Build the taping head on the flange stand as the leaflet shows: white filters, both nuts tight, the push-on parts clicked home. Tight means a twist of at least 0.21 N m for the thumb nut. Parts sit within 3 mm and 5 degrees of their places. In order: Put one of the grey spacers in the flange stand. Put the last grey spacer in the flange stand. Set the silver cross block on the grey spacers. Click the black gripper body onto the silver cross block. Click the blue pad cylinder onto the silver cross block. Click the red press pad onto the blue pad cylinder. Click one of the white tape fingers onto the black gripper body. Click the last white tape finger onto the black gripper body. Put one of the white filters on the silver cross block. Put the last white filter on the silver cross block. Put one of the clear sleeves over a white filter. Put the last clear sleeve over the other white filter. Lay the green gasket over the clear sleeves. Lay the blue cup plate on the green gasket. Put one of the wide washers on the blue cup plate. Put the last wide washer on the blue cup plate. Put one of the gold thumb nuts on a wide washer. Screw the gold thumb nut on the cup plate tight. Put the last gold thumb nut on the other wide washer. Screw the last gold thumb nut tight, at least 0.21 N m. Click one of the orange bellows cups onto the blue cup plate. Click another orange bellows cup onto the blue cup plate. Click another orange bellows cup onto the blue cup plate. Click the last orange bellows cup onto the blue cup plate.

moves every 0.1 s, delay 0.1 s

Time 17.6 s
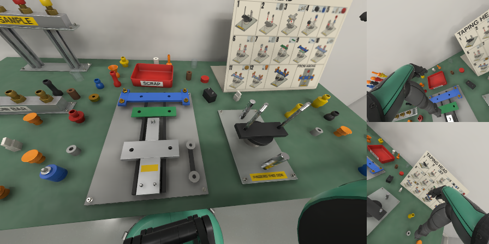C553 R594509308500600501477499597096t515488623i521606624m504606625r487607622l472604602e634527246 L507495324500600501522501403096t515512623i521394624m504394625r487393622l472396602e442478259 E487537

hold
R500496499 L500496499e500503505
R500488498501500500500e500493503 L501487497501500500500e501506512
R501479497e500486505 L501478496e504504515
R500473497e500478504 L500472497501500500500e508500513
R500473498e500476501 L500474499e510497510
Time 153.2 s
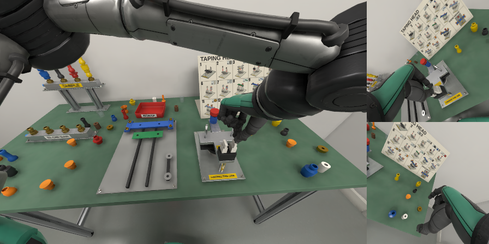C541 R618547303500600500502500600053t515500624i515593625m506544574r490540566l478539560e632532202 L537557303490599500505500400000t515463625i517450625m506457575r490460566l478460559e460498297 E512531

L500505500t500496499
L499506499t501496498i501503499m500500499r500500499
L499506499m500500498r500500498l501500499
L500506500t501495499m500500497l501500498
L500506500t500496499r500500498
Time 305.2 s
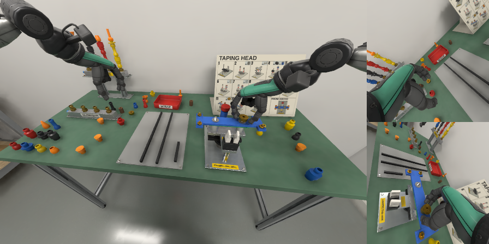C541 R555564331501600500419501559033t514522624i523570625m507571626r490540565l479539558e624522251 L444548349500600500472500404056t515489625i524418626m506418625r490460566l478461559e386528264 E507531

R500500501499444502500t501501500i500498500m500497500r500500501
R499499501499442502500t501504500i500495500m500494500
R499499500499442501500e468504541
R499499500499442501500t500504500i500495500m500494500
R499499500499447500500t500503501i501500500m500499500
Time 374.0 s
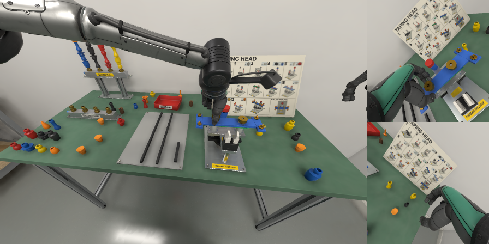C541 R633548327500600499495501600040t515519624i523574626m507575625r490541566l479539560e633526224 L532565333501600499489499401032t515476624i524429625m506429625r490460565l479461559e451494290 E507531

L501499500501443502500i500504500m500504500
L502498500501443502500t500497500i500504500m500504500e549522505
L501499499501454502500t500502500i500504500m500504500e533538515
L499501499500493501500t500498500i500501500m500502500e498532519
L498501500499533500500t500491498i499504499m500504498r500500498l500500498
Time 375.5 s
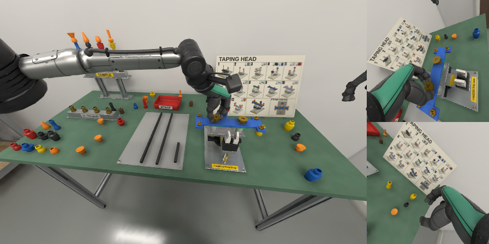C541 R633549327500600499495501600040t515519624i523574626m507575625r490541566l479539560e633526224 L532565334499600500407499464021t515470624i524433625m506435625r490459558l479460553e429520299 E507531

L500500500499552499500m500509497r499499498l500499498e519526510
L500500500499555499500
L500499500499557499500
L500499500498557499500r500498499e557509506
L500500500499556499500
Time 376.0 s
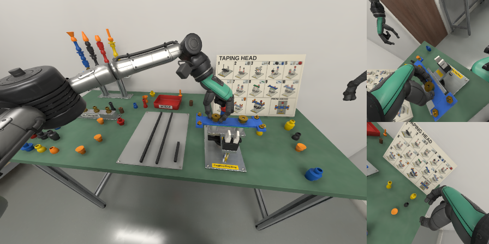C541 R633548327500600499495501600040t515519624i523574626m507575625r490541566l479539560e633526224 L532565334500600499419500558021t515470624i524433625m505435625r490458556l478459551e448531303 E507531

L500499500500555500500
L500499499500545500500e563491488
L500499499500524501500
hold
hold
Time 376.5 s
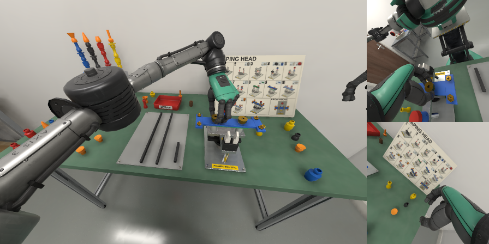C541 R633549327500600499495501600040t515519624i523574626m507575625r490541566l479539560e632526224 L533566334500600499467501594021t516471624i523434625m505436625r490457556l478459551e471529300 E507531

L498499500500500500500
hold
L499499500
hold
hold
L499499500501478501500t500492498i500505499m500504499
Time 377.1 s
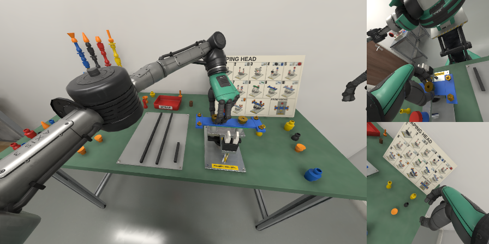C541 R633549327500600499495501600040t515519624i523574626m507575625r490541566l479539560e633526224 L533566334500600499467501594021t515471624i523434625m505436625r490457556l478459551e472529300 E507531

L498499500501456501500t500499500i500501500m500501500e437502513
L497499500501445500500t500501500i500499500m500499500
L498499500501443500500t501502500i499498500m500498500
L499500499501443499500t501502500i499498500e440489494
L499500499501443499500t501503500i500498500m500499499
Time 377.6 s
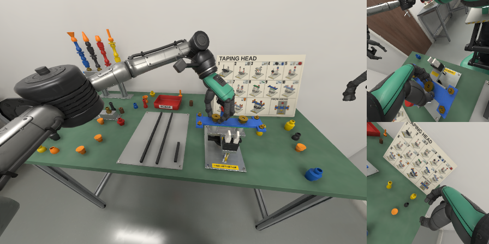C541 R633548327500600499495501600040t515519624i523574626m507575625r490541566l479539560e633526224 L532565334498600500409498541026t515473624i524432625m505432626r490457556l478459551e440527302 E507531

L499499499501446499500i500497500m500499499e464470487
L500499499501450499500t500502500m500498499e478461486
L500499499501452499500t500502500i500499500m500498500r500501501l500501501
L500499499501452499500i500501500r500501502l501502503e504459486
L500500498501452500500r500502506l500502505
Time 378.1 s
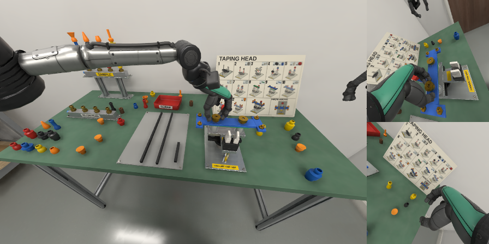C541 R633548327500600499495501600040t515519624i523574626m507575625r490541566l479539560e633526224 L532565334499600500413499451031t515476624i524428625m505430625r490458556l478459551e431509295 E507531

L500500499501450500500m501499500r500501504e527463488
L500499500501447501500l500500502
L501499500501445501500t500501500r500502503l500499503e546475491
L501499499501443501500t500498500i500503500m500502500r500501505l501500504
L500499500501443502500t500496500i500505500m500504500e556491493
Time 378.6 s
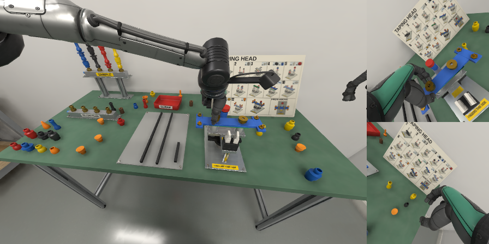C541 R633548327500600499495501600040t515519624i523574626m507575625r490541566l479539560e633526224 L532565333501600499498499400032t515477624i524430625m506430625r490461563l478460558e450494291 E507531

L500499500501443502500i500505500m500504500
L501499499501443502500t500497500i500505500m500504500e551517502
L502500499501451501500t501501500i500501500m500504500e537536513
L501501499500489501500t501499500i500502500m500499500e503531517
L499502500499530501500t501493498i499505498m500501499r500500499l500500499e469515515
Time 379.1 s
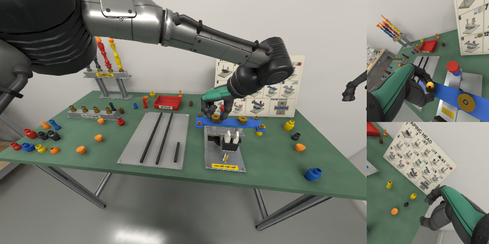C541 R633548327500600500495501600040t515519624i523574626m507575625r490541566l479539560e633526224 L532565333500600501571500430025t515475624i524434626m506435625r490460566l479461560e467504294 E507531

L498499499499552500500t501486497i499508498m500504498r500500497l500500497
L498499498499556500500t501483495i499509497m500507497l501500497
L498500499499557500500m500506498r500500497
L498500500499557500500t498485496i499510497m500507498r500500497l501499498e447512502
L498500499499557499500l501500498
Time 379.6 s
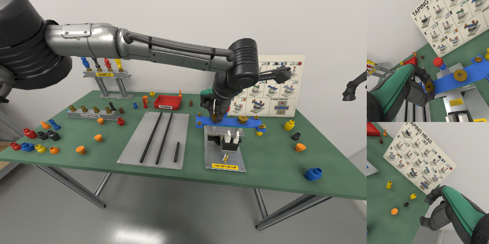C541 R633548327500600500495500600040t515519624i523574626m507575625r490541566l479539560e633526224 L532565333499600500487500401021t518472624i524435625m507435624r490460562l479461557e442507297 E507531

L498500499499557499500r500500497l500500498
L498500500499555499500t497486496r500500497l500500498
L498500500499552499500e482526503
L498500500499550499500m499509497r500499498l500499498
L498500501499549499500e505524507
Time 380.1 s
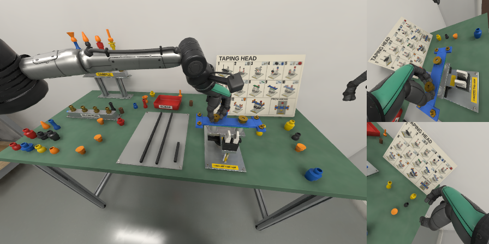C541 R633548327500600500495500600040t515519624i523574626m507575625r490541566l479539560e633526224 L532565334499600501407499463021t516471624i525436625m507434625r490460558l479460553e429520299 E507531

L499500501499551500500
L499500501498554500500r499499499l500499499
L499500501498557499500
L499500501498558499500e554510506
L499500501498557500500r500498499l500499499
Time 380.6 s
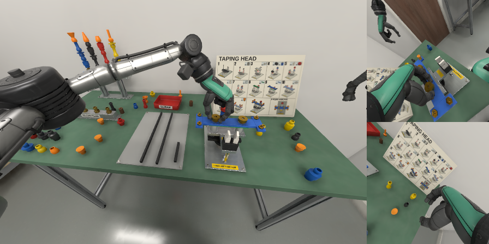C541 R633548327500600500495501600040t515519624i523574626m507575625r490541566l479539560e633526224 L532565334500600501417499556021t516471624i525436625m506434625r490459557l478459552e447531303 E507531

L500500501499556500500
L500500501499539500500t499492498i499506499m500506498r500499500e554493492
L500500501499499500500t500499500i500501500m500501500r500501501l500501501
L499500501500463501500t500501500i500499500m500499500e453499506
L498500500501447500500t500501500i500498500m500498500
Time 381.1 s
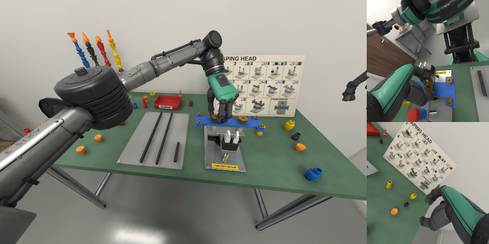C541 R633548327500600500495500600040t515519624i523574626m507575625r490541566l479539560e632526224 L532565334499600500443499582022t516472624i525435626m506433625r490458557l478458551e456529303 E507531

L498500500501443500500t500502500i499498500m500498500e436494498
L499500500500442499500t500503500i499498500m500498500
L500500499500443499500t500503500i499498499m500497500e455478489
L500500498500447499500m500498500e471465487
L500499499500451499500m500500499
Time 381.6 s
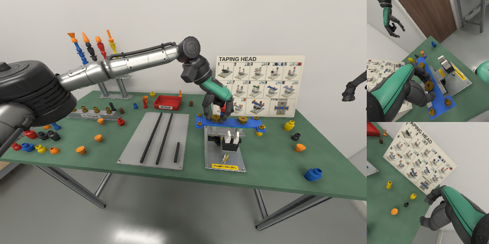C541 R633548327500600499495501600040t515519624i523574626m507575625r490541566l479539560e633526224 L532565334498600500401498487030t516475624i525430625m506429625r490459557l478459552e432520299 E507531

L500499499501453499500m500501500e495460486
L500500499501453500500t500501500i500499500r500500502l501501502
L500499499501451500500r500500504l501502503e518462488
L500499499501448500500t499502500i499499500r500501503l500501502
L500500499501446501500r500503504l501502503e540469490
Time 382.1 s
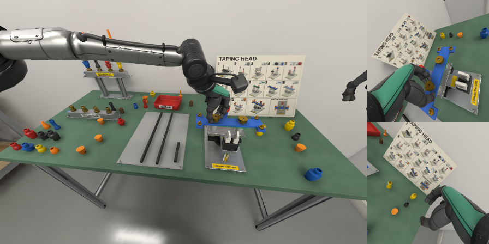C541 R633548327500600499495501600040t515519624i523574626m507575625r490541566l479539560e633526224 L532565333500600500439500421031t516476624i525429625m506430625r490459560l478460554e436501293 E507531

L501500500501444501500r500502504l501501503
L501499500501443501500t500496500i500504500m500505500r500500505l501500505e554485493
L501499500500443501500
L501499499500443502500m500505500
L501500499500443502500t500501500i500504500m500504500e550524505
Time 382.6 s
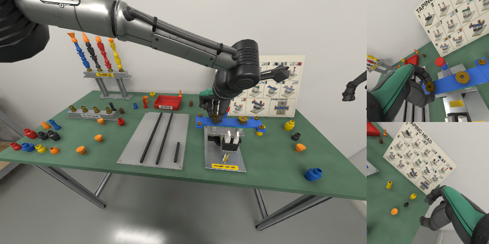C541 R633549328500600500495500600040t515519624i523574626m507575625r490541566l479539560e633526224 L532565334501600500534500406026t515474624i524432625m506434625r490460566l479461559e462496290 E507531

L501500499500460502500i500504500e529535513
L500501499499502501500i500504500e492527517
L499502499499538500500t501495500i500501500m500503499e462512514
L498500498499554499500t501489498i499503499m500506498r500500498l500500498
L498500498499557500500t501482496i499505498m500508497r500500497
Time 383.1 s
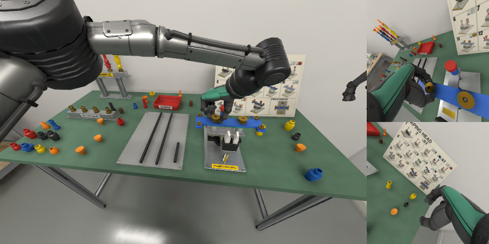C541 R633548327500600499495501600040t515519624i523574626m507575625r490541566l479539560e633526224 L532565333500600500532500405023t516474624i524435625m506438625r490460566l479461559e456505296 E507531

L500499499499557500500i499507497l501500497
L501500500499557500500t500484496i499511497m500508497r500500497e450515502
L500500499499557499500t499485496r500500497l501499497
L500500499499556499500e463522499
L500501499499553499500i498511497r500500497l500500498
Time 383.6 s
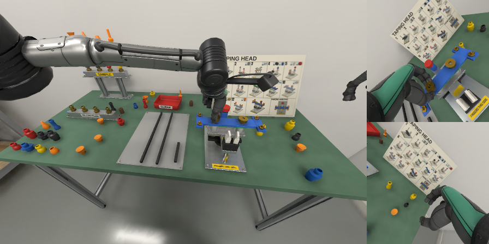C541 R633548327500600500495501600040t515519624i523574626m507575625r490541566l479539560e633526224 L532565334499600500444500417020t515471624i524434625m506438625r490460561l479460556e432513297 E507531

L500501498498551499500t500486496l500500498
L500501498498550499500t501486496r500499497l500500498e498526506
L500501498498550500500
L499500498499552500500r500499498l500499498
L499500499498555500500
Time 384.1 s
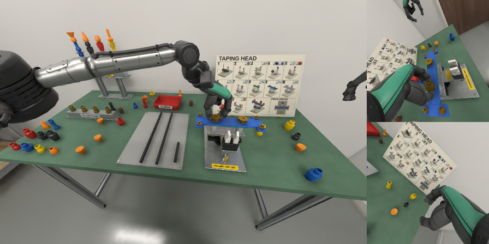C541 R633548327500600499495501600040t515519624i523574626m507575625r490541566l479539560e633526224 L532565334499600502400499504020t515471624i524434625m506438625r490459558l479460553e434527301 E507531

L499500499497557500500e547515508
L499500498498557500500r499499499l500499499
L498500498498557500500
L498500499498556501500e573494491
L498500499498541501500r500498499
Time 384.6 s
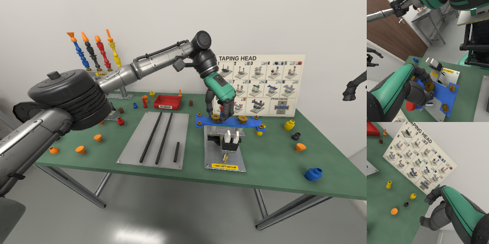C541 R633548327500600499495501600040t515519624i523574626m507575625r490541566l479539560e632526224 L533565334500600501442500582020t514471624i524434625m506437625r490458556l478458551e463530302 E507531

L498500499499519501500
hold
L497500500500501501500
hold
hold
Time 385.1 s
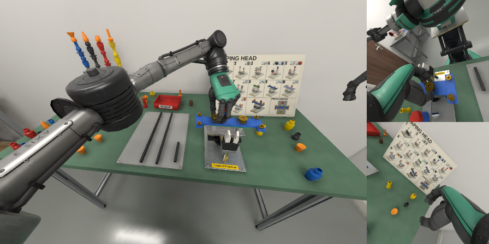C541 R633548327500600500495501600040t515519624i523574626m507575625r490541566l479539560e633526224 L533565334500600500467500594020t514471624i524435625m506438625r490457556l478458551e472529300 E507531

L497499500500496500500t503486496m500508497e492497502
L497500500500479500500t501493499i499505499m500504499e467497508
L498500500500460501500t500501500i500499500m499500500
L497500500500450501500m500499500e435500507
L498500500500448500500t501501500i500498500m500499500
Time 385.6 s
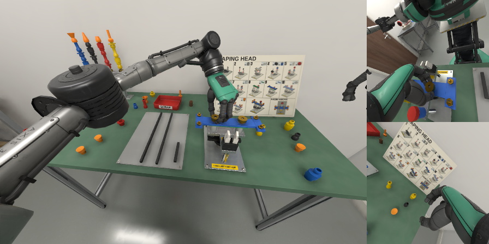C541 R633548327500600499495501600040t515519624i523574626m507575625r490541566l479539560e633526224 L533565334498600501428498570023t513473624i524433626m506435626r490457556l478458551e454528303 E507531

L499500499500448499500t501502500i500498500m500499500e443490496
L499500499500447499500t501503500i500497500m500499499
L499500499500447499500t501506500i500495500m500494499r500501502l500501501
L499500498500448499500t501504500i499495500m500493499r500502506l501502505e474468487
L500499498501450499500t501502500i500498500m500495500r500502504l500502504
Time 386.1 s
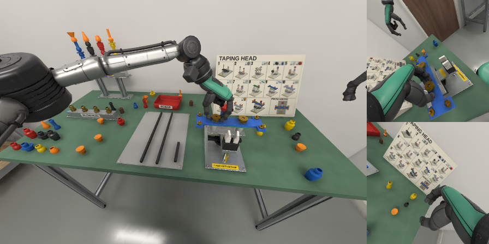C541 R633548327500600499495501600040t515519624i523574626m507575625r490541566l479539560e633526224 L532565334498600500401498484034t514478624i524428626m506429625r490458558l478459552e432518299 E507531

L500499498501452499500i500501500m500499500r500502507l501502504
L501500498500453499500m500501500l500501504e509460486
L501500498500452500500r500501505
L500499499501450501500r500500502
L500499499501449501500r500500501l501500502
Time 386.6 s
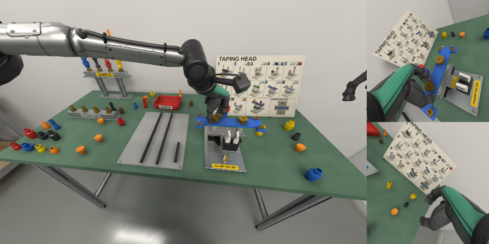C541 R633548327500600499495501600040t515519624i523574626m507575625r490541566l479539560e633526224 L532566334500600499441499419034t515478624i524429626m506428625r490460565l478461558e438499293 E507531

L501499499501449500500e544480492
L501500499501449501500
L500500498501449502500e551493493
L500500498500449501500i500502500m500501500
L501499498500449501500t500496500i500506500m500505500e545517503
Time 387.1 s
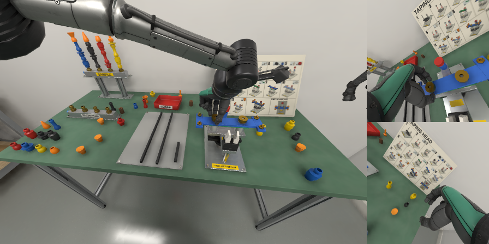C541 R633548327500600499495501600040t515519624i523574626m507575625r490541566l479539560e633526224 L532565334501600500538500407034t515478624i524429626m506428625r490460566l479461560e461494289 E507531

L502500498500449501500e539536513
L501501498500463501500t500496500i500506500m500505500e526534513
L500501498499483501500t500496500i500504500m500505500
Lt501499500i500501500m500501500
Lt501493499i499503499m500502499r500500499l500499499
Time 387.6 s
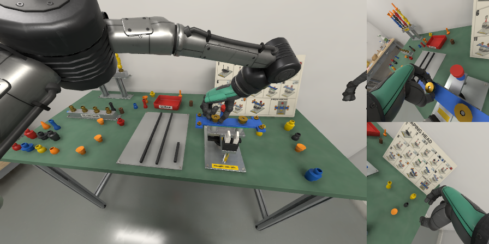C541 R633548327500600499495501600040t515519624i523574626m507575625r490541566l479539560e633526224 L532565333500600500579500438024t514475624i524435626m506435625r490460566l479461560e472505293 E507531

L500501499t502488497i499506498m500503498r500500497l500500497
Lt501490498l501500497
L500501500500506500500t500495498i499505498m500501499r500500497l501500497e495504504
L500501500499524500500t501493498i499506498r500500497l501499497e477504508
L500502501499542499500t501492498i499507498m500502499
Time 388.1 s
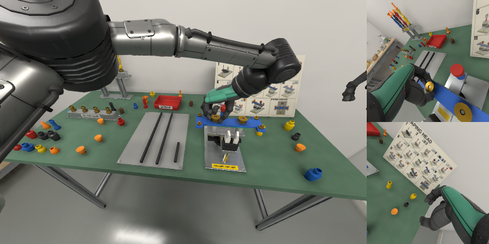C541 R633548327500600500495500600040t515519624i523574626m507575625r490541566l479539560e633526224 L532565333499600500569500428022t515473624i524435625m506436624r490460562l479461556e468505295 E507531

L499501501499550499500t501490498i499508498m500503499r500500497l500500498
L499501500499551499500t501488497i499508498m500504499r500500497l500500498e453497504
L500501500499551499500t501486496i499509497m500504499l500500498
L500501500500551499500r500499498l500499498
L500501500500552499500t501485496i498511497m500505498e455516502
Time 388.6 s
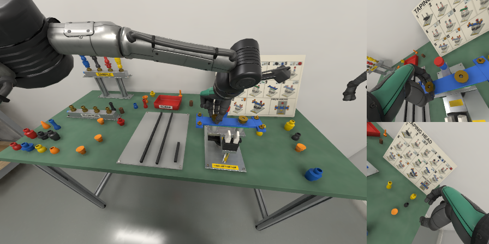C541 R633548327500600500495500600040t515519624i523574626m507575625r490541566l479539560e633526224 L532566334499600499494499400021t515472624i524435625m506437624r490460558l479460553e444507297 E507531

L500501500499552499500l500499499
L500501500499551499500r499499499l500499499
L500501500499550499500e478526503
L501501500499550499500
L501501500498550499500m500505499r500498499
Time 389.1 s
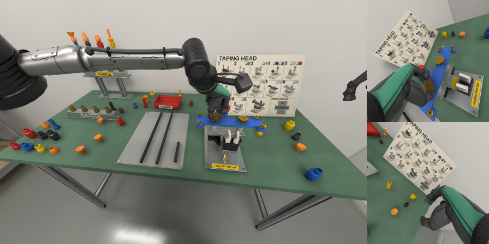C541 R633548328500600500495500600040t515519624i523574626m507575625r490541566l479539560e633526224 L533566334499600500412499452021t515472624i524435625m506437624r490459557l478459551e430519299 E507531

L500501500498550499500
L500501500499551499500
L501501499499552499500e532520509
L500501499499552499500t498486496
L500501499498552500500
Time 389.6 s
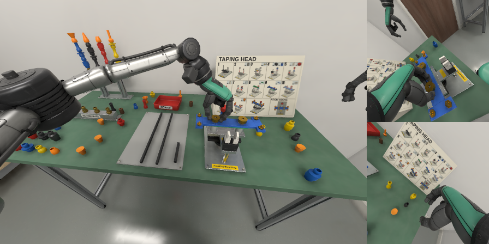C541 R633548327500600499495501600040t515519624i523574626m507575625r490541566l479539560e633526224 L533565334500600500408500540020t517472624i523435626m506438624r490457556l478459551e442531303 E507531

L500501499498552501500t496486496m500503499e560497499
L500501498499552501500
L499500498499547500500e565490487
L499499500500494500500
Lt493486496i499514496m501501500
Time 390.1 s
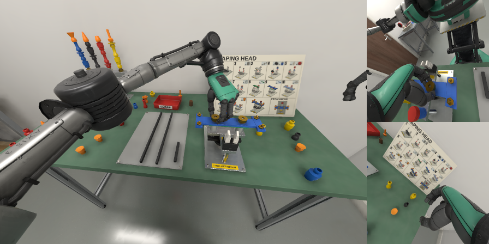C541 R633549327500600500495500600040t515519624i523574626m507575625r490541566l479539560e632526224 L533566334500600500449500586020t518472624i524434626m506440624r490457556l478459551e463529302 E507531

hold
hold
hold
L499499499500499501500t498490497i499511497
L499499498500495502500t499496499i499504499m500501500
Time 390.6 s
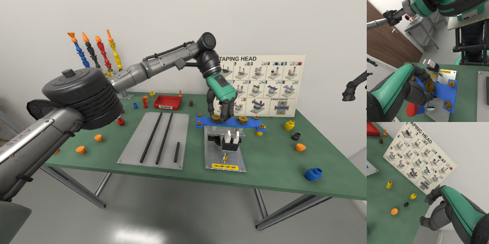C541 R633548327500600500495500600040t515519624i523574626m507575625r490541566l479539560e633526224 L533566334500600500438500579020t514472624i524434626m506438624r490457556l478459551e459530303 E507531

R499499500 L499500498501477502500t500499500i500499500m500499500
L498500499501457501500t500501500i500498500m500498500
L498499499501447500500t501501500i500497500m500498500
L498499499501445500500t501502500i500497500m500498500e450486493
L499500499501447500500t502504500i500494500m500495500r500500501l500500501
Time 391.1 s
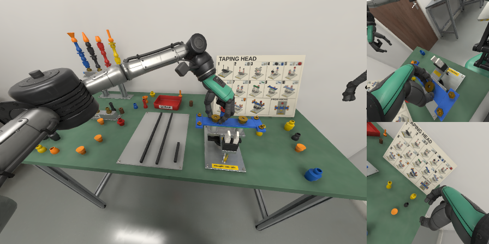C541 R633548327500600499495501600040t515519624i523574626m507575625r490541566l479539560e633526224 L533566334498600500404498529026t513474624i524432626m506435625r490457556l478459551e438528302 E507531

L500500499501449499500t502499500i499503499m500499500r500503510l501502508e472472489
L500500499501450499500t501495501i499506500
L499499499501452500500t501495500i500505500m500499500
L500499499501463499500t500501500i500504500l500500502e503472492
Lt501487496i499507498m500506498r500500499
